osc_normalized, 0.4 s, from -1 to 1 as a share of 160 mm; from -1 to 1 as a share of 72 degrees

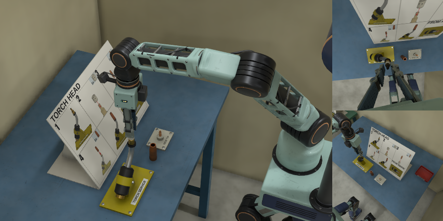R 510 157 1036, 0 0 -100, 19 -98 0, 21. Camera -19 1188 2217, 27 -67 -69, -93 -38 0

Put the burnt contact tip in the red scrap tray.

[0.000, 0.000, 0.001, 0.000, 0.000, -0.003, 1.00]
